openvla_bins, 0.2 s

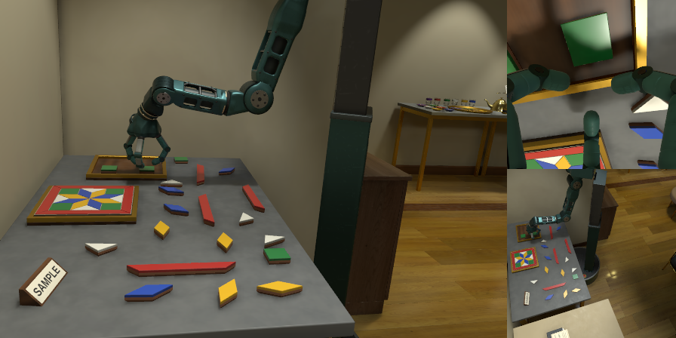R -327 -9 1360, -8 96 27, 85 20 -48, 47, tips 0 -33 140, 27 16 136, -27 15 136. Base. Camera 419, 7 -96 -27

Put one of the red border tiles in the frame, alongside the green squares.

164 135 111 129 116 125 81 128 129 127 128 128 128 128 128 128 128 128 128
